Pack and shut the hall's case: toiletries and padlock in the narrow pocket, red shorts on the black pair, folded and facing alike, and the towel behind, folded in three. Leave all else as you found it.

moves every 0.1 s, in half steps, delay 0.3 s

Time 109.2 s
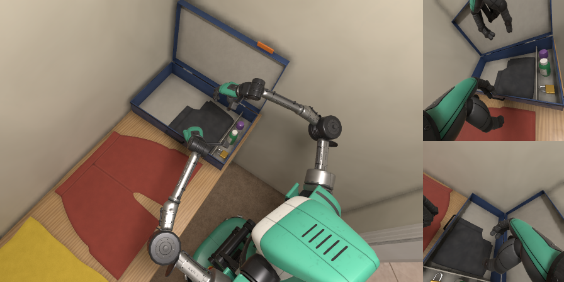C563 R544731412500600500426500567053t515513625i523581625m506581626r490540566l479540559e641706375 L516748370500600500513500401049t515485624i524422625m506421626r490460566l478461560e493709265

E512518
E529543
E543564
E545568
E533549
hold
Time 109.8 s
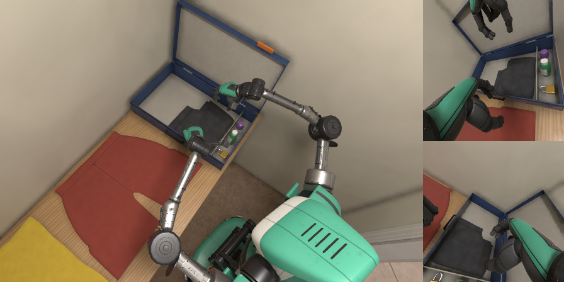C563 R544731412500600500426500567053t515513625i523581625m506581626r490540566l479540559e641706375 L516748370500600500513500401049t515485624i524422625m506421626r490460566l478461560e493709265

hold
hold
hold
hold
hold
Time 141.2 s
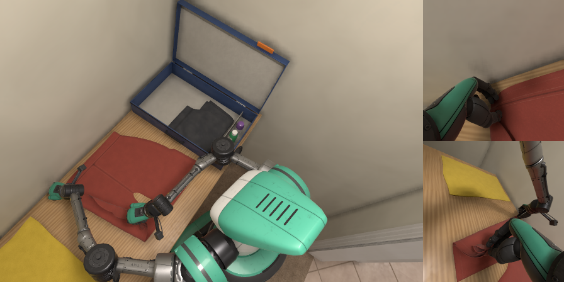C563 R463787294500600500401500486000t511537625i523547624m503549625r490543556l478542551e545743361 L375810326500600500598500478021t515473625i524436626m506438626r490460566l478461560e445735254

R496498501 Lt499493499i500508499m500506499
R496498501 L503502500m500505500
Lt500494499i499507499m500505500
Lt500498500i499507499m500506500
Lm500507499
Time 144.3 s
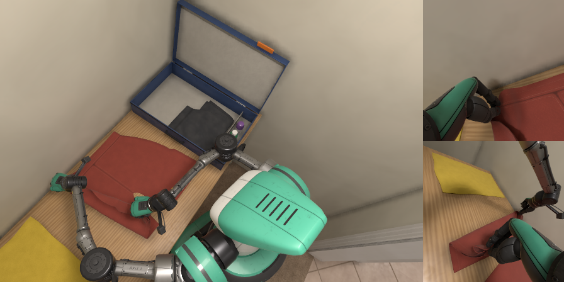C563 R466783300500600500400500493000t511537624i523547624m503549625r490543556l478542551e549742365 L382796332500600500596500472000t514466625i522452625m507451626r490457556l478458550e445730251

hold
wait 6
R500500500501502501500
hold
R501498499500500500500
hold
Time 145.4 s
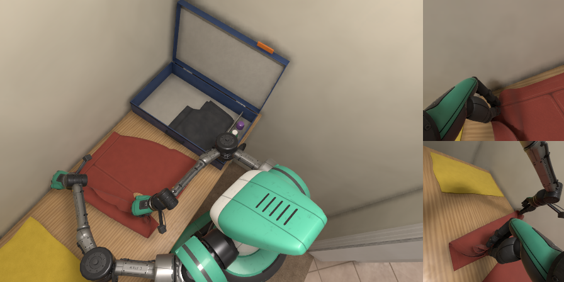C563 R467783301500600500400500494000t511537624i523547624m503549625r490543556l478542551e549742366 L383794334500600500595500470000t515466625i522452625m507451626r490457556l478458550e445729252

hold
R501498501 L501498501
R507494507500504500500e503484508 L504492504500502500500
R514488517500508500500e509474517 L509488511500504500500
R521482524500510500500e513466524 L511482517500504500500
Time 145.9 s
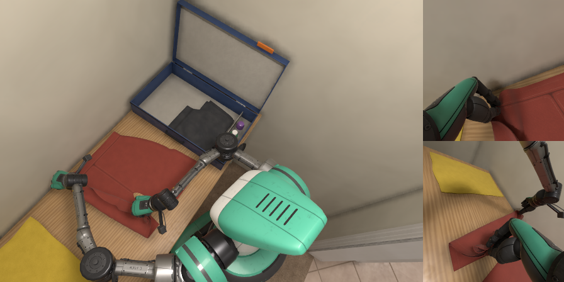C563 R467783301500600500400500494000t511537624i523547624m503549626r490543556l478542551e549742366 L383794334500600500595500470000t515466625i522452625m507451626r490457556l478458550e445729252

R526478528500512500500e517472525 L514480523500506500500
R530474532500516500500 L517476525500508500500
R533470538500518500500 L518474527500508500500
R535472541500520500500 L523472531500508500500
R537476542501522499500 L524472535500510500500e501486518
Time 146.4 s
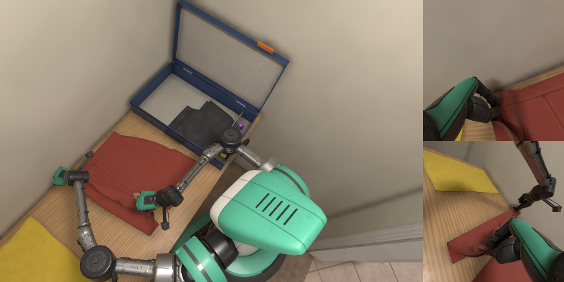C563 R471779306500600500400500502000t511537624i523547624m503549626r490543556l478542551e552736370 L385791337500600500594500466000t515466625i522452625m507451626r490457556l478458550e445728253

R535484541501522499500 L524474538500512500500e503486520
R534492540499524499500 L524478538500512500500e503490520
R531498537499524499500 L527484541500512500500e503498523
R531502537501524499500 L527490541500514500500e503498523
R530500535501524499500 L530494544500516500500
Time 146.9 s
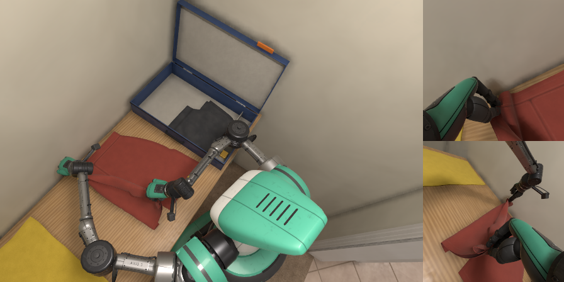C563 R480773316499600500402499521000t512537624i523547624m503549626r490543556l478542551e559734377 L391784346500600500591500458000t515466625i522452625m507451626r490457556l478458550e445726257

R530500535500526500500 L530494544503516500500
R530502535500526500500 L530496544503514500500
R531504537500526500500e524496513 L528498542500514500500
R530508535501524499500 L528502542500516500500
R530514538501524499500 L527504544500516500500i498511495
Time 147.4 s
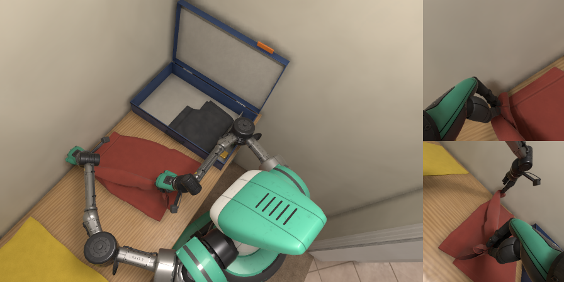C563 R488774326499600500409500542000t512537624i523547624m503549626r490543556l478542551e565734381 L398782357500600500585500447000t515465625i522452625m507451626r490457556l478458550e446725263

R528522537500524500500 L524512541500514500500
R527524538500526500500 L526514542501516501500
R528526540500526500500 L524520541501516501500t502473490
R528528537500524500500 L524520541500516500500
R527528535501524499500 L523520537500514500500
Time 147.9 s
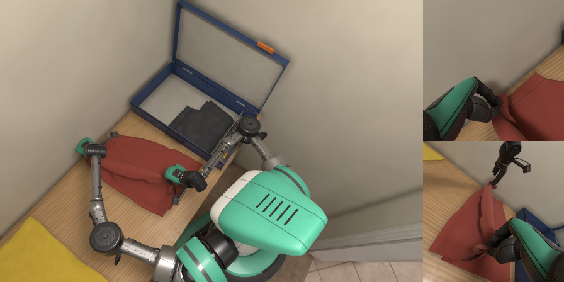C563 R495778336499600500421500561000t512537624i523547624m503549626r490543556l478542551e572735385 L404784368500600500577500436000t516465625i525452625m507451626r490457556l478458550e448726271

R526526534501522499500 L521520535501514501500
R523524531500520500500e521506507 L518518532501512501500m497512494
R520520528500518500500 L517516528500510500500
R517518523500516500500 L514512525500510500500t501473489
R516514518500514500500 L513510521501508501500t501472489
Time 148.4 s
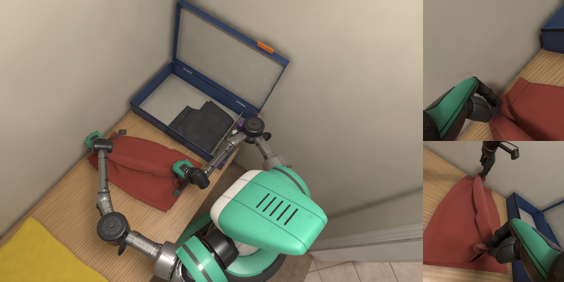C563 R502785345500600500435500576000t512537624i523547624m503550626r490543556l478542551e578739387 L410789378500600500567500426000t516465626i525452625m507451626r490457556l478458550e451730279

R513512516500510500500 L510508516501508501500e507500516
R510510513500508497500 L506506511
L503502508
R504502501500502500500
hold
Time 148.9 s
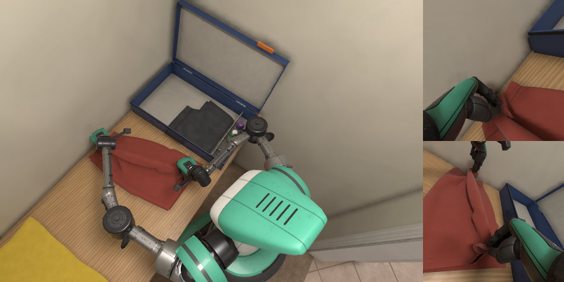C563 R506789350499600500445500584000t512538624i523547624m503550626r490543556l478542551e583741388 L413793384500600500561500421000t517465626i525452625m508452626r490457556l478458550e454732284

hold
hold
L500498500500502500500
R500498500
hold
hold
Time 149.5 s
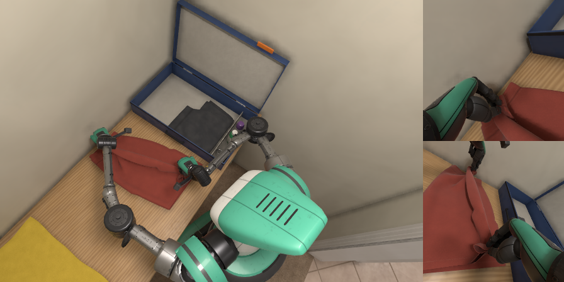C563 R507790351500600500446500584000t512538624i523547624m503550626r490543556l478542551e584741388 L414793385500600500561500421000t517465626i525452625m508452626r490457556l478458550e455732286

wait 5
R504506504500502500500 L501504501
R509512508500504500500 L503508506
R514520514500508500500 L504516510500502500500
R518522518500508500500 L506518514
R518526521500510500500 L507522513500504500500
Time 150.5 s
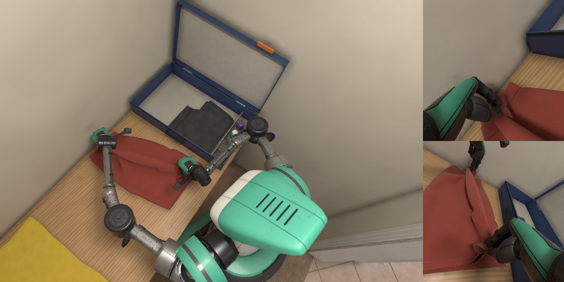C563 R507790352500600500447500585000t512538624i523547624m503550626r490543556l478542551e584741388 L414794385500600500561500420000t517465626i525452625m508452626r490457556l478458550e455732286

R518528521500510500500 L504520513
R518530518501510499500 L504522513
R518530518501508499500 L504524513
R518530518500508500500e520504503 L504524510501502501500
R518530518500508500500 L503522508
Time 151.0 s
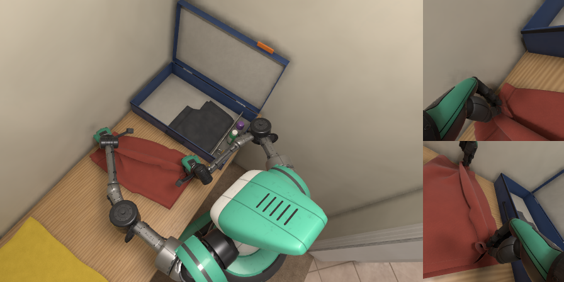C563 R511797357499600500454500589000t511538624i523547624m503550626r490543556l478542551e589744389 L415799388500600500559500419000t517465626i525452625m508452626r490457556l478458550e458735290

R517528517500508500500 L503522508
R516526516499508499500 L501520510
R514522511 L499516507
R510516507501504499500 L497512503
R507510504501502499500
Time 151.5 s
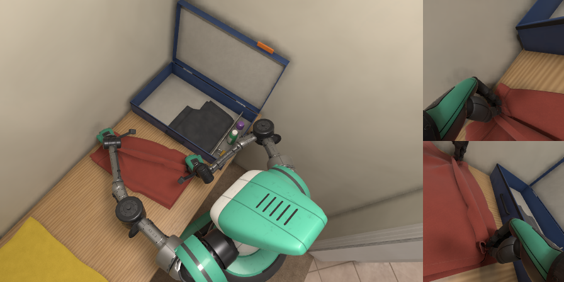C563 R515804361499600500460500592000t511538624i523547624m503550626r490543556l478542551e593746389 L417805391500600500558500419000t517465626i525452625m508452626r490457556l478458550e462739294

hold
hold
L497500500
hold
Rt506523491 Lt500472489m497509494
Rt505514495i500499499m503495496r500499502l500499501 Lt499481493i497503499m498502497r500501502l500501501
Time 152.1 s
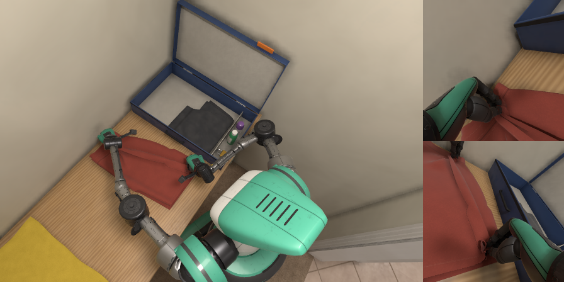C563 R516807362499600500461500592000t511538624i523547624m503550626r490543556l478542551e595747389 L417807392500600500558500419000t518466626i525452625m508453625r490457556l478458550e464740296

Rt504497499i501513502m503509499r500498506l501499503 Lt498499497i499489501m500487500r500502506l501501503
Rt504485500i501523501m502518499r500499506l501498507 Lt497512499i500479501m499478501r500501506l501502507
Rt503481501m500517499r500498508l501498506 Lt497515499i500482499m500477500r500502508l501501505
Rt501484501i499517499m500515500 Lt498516500i499483499m499483500r500501505l500501503
Rt500494500i500507500m500507500l500499502 Li499492500m499493500l500500502
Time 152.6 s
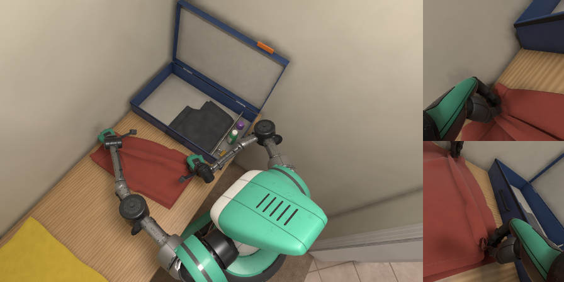C563 R516807362500600500462500592001t514538623i524554626m506555625r490541559l478541553e595747389 L417807392500600500558500419003t517465624i524447626m507447625r490459559l478459553e464740296

Rl500500502 Lt499503499r500500501
Lt500499500m500501500r500500501l500500502
Ri500499500
Li500502500
Lt500495499i500504499m500502499r500500499
Lt501492499i500505499m500504499r500500497l501500497
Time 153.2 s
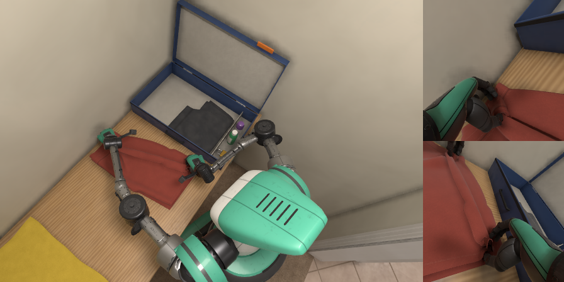C563 R516807362500600500462500592037t515521624i524573626m506573625r490540566l479539560e595748389 L417807392500600500558501419038t515480624i524427626m506427625r490460566l478461559e464740296

hold
Lt500497500m500502500r500500497
Lr500500497l500500498
R500496500 L500496500t499501501r500499498l500499498
R500488500 L503482503t500502500l500499500
R501476501 L506466503r500499501l500500501
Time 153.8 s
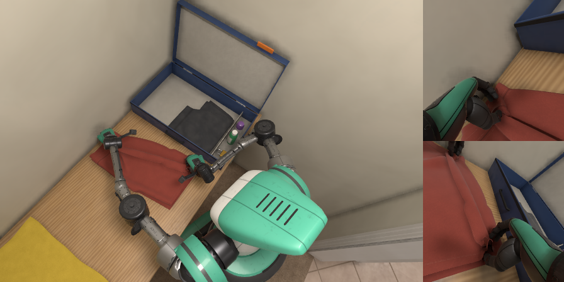C563 R516807362500600500462500592037t515521624i524572625m506573625r490540566l479539560e595748389 L417807392500600500558501419027t516474623i524432625m506431624r490460563l479461556e464740296

R503462503 L508450500t500501500l500501502
R503452503 L510442493m500500501r500500502
R499448501e499474507 L510438479t500503501i500495501m500497501r500500502l500500502e463460460
R493448504500496500500e496472507 L508444460499500499500r500500502
R486446506500494500500e494472506 L506448443m500497500r500500502l501500502
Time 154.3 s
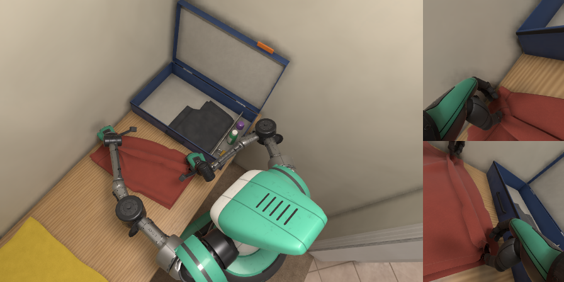C563 R517802363500600500462500592037t515521624i524572625m506573625r490540566l479539560e596746389 L418800392499600501558501419029t515476624i524432625m506431624r490459562l478461556e462737295

R480448506500492500500 L507452436i500499500r500500502
R475450506500490500500 L505450435
R470452504500490500500 L504454434r500501501l500500501
R469452506500490500500 L504452434
R467452507500488500500 L504454434
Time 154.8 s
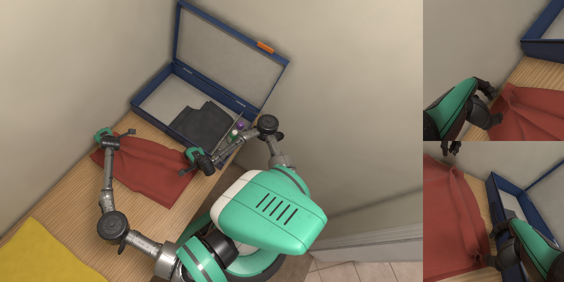C563 R513788364500600500458500591037t515521624i524572625m506573625r490540566l479539560e595740391 L420786380499600501559501419036t515478625i524428626m506428625r490459565l479461559e451728279

R470458507500488500500 L506456441
R475464506500490500500 L504464448
R482472504500494500500 L503470460
R486478503500496500500 L501478470
R493488501 L501488484
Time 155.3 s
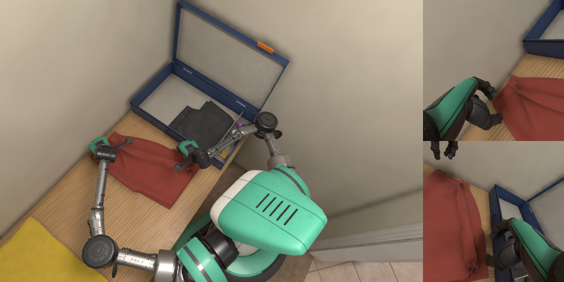C563 R505777366500600500449500586037t515521624i524572625m506573625r490540566l479539560e591735391 L421774364499600501559501419036t515479625i524428626m506428625r490460566l479461560e446723261

hold
hold
hold
hold
R497504497503496500500t500497500i500503500m500503500
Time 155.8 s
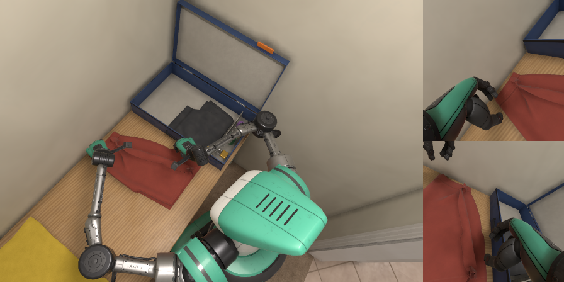C563 R503773366500600500447500585037t515521624i524572625m506573625r490540566l479539560e589733391 L421771359500600500558500419036t515479625i524428626m506428625r490460566l479461560e445722255

R496508496503492500500t500492500i500509500m500509500e500494500
R493512493503488497500t500486500i500514500m500514500
R491514492503486497500t500483500i500517500m500516500
R490518490504484499500t500482500i500517500m500517500
R487522490504482499500t500484500i500515500m500517500
R486524489506480497500t500485498i500514498m500515500
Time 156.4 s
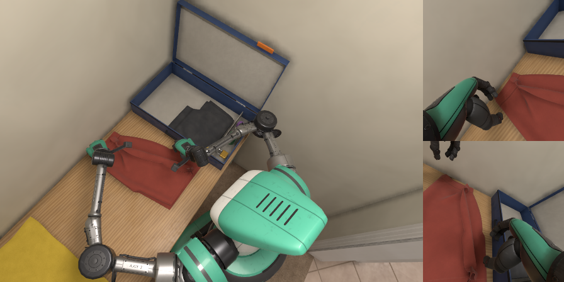C563 R502775366501600501442499582052t515514624i524580626m506581625r490540566l479539560e589732391 L421770359500600500558500419036t515479625i524428626m506428625r490460566l479461560e445722255

R487524487506478497500
R487524487506478497500
R487526487506478497500
R484524487506478497500
R486524489506478497500
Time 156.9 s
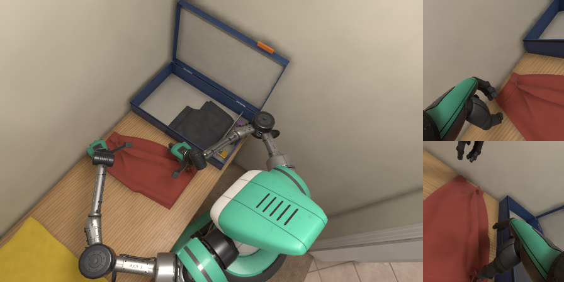C563 R499780363503600506430498571096t515490623i524604624m506605625r490540566l479539560e587734390 L421771359500600500558500419036t515479625i524428626m506428625r490460566l479461560e445722255

R486524489506478497500
R487526487506478497500
R486526486506478497500
R486524486506478497500e490500499
R487524487506478497500 Le500494500
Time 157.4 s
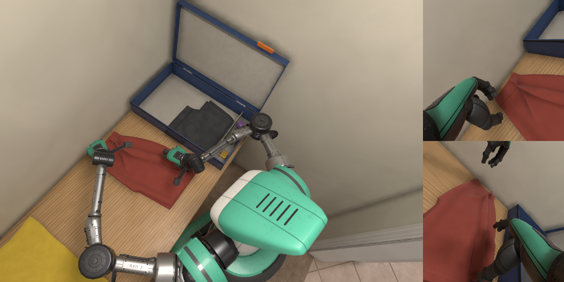C563 R495787360504599512417497555096t515488623i524606624m506606625r490540566l479539560e586736390 L421771359500600500558500419036t515479625i524428626m506428625r490460566l479461560e445722255

R489524489506480497500
R489528489506482497500
R490532490504484499500
R493536493501488499500
R496536496501492499500
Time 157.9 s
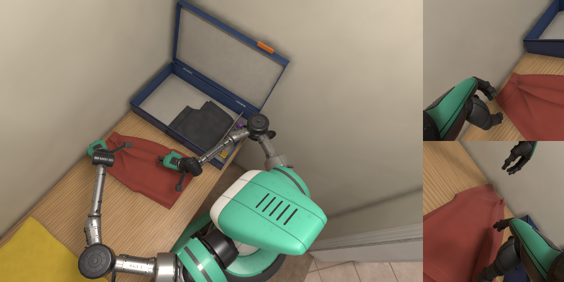C563 R492794357504598518408497538096t515488623i524606624m506606625r490540566l479539560e583737389 L421770359500600500558500419036t515479625i524428626m506428625r490460566l479461560e445721255

R497536497
R499534499
R500528500
R500522500
R501514499
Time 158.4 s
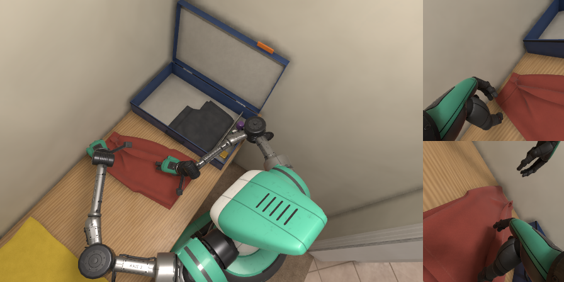C563 R490803356504598520404498529096t515488623i524606624m506606625r490540566l479539560e581741388 L421771359500600500558500419036t515479625i524428626m506428625r490460566l479461560e445721255

hold
hold
hold
hold
hold
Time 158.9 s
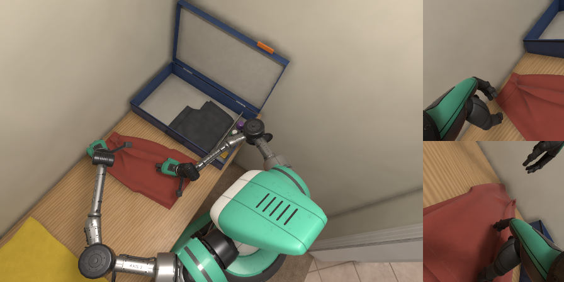C563 R490808355504598520404498529096t515488623i524606624m506606625r490540566l479539560e581743387 L421771359500600500558500419036t515479625i524428626m506428625r490460566l479461560e445721255

hold
hold
R500500500
R500506500e497496500
R500510500
R500508500
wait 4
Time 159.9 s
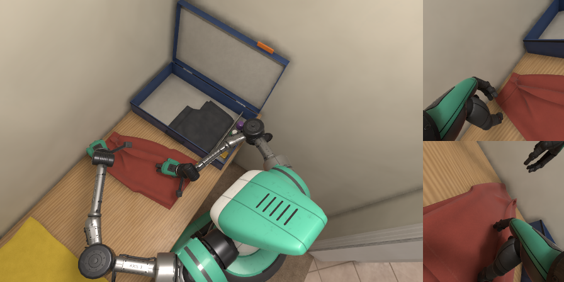C563 R490809356504598520404498529096t515488623i524606624m506606625r490540566l479539560e581743387 L421771359500600500558500419036t515479625i524428626m506428625r490460566l479461560e445721255

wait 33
R501498507
R504498513
R507498521
R509498525
R509498528
R509498528
R509498528
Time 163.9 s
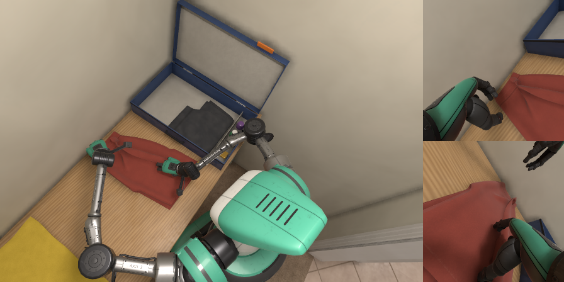C563 R491809358504598520404498529096t515488623i524606624m506606625r490540566l479539560e583743387 L421771359500600500558500419036t515479625i524428626m506428625r490460566l479461560e445721255

R509498528
R510500527
R509500525
R506500520
R504498516
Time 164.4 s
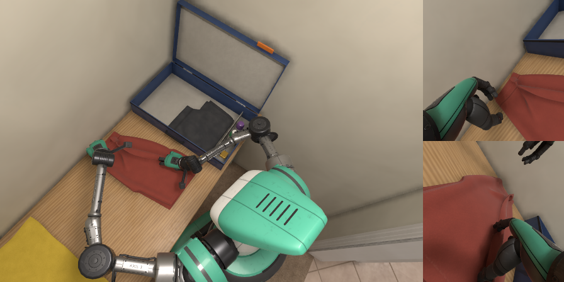C563 R493809365504598520404498529096t515488623i524606624m506606625r490540566l479539560e588742389 L421771359500600500558500419036t515479625i524428626m506428625r490460566l479461560e445721255

hold
hold
hold
hold
hold
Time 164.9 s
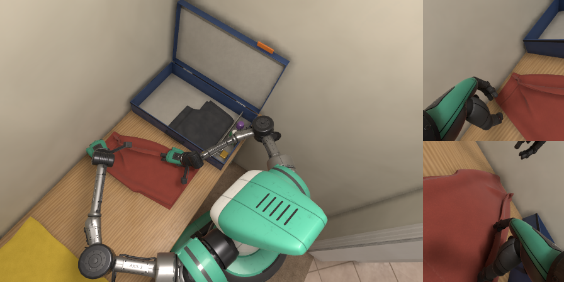C563 R494809370504598520404498529096t515488623i524606624m506606625r490540566l479539560e591741390 L421771359500600500558500419036t515479625i524428626m506428625r490460566l479461560e445721255

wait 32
R503500506
R506500514e507490504
R507500521
R507500527
R509500531
R511498534
R513494532
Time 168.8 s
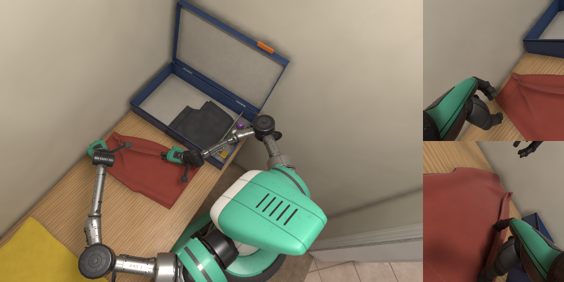C563 R495809372504598520404498529096t515488623i524606624m506606625r490540566l479539560e593740390 L421771359500600500558500419036t515479625i524428626m506428625r490460566l479461560e445721255

R510488530
R506476520
R503466511
R500460506
R496460504497502500500
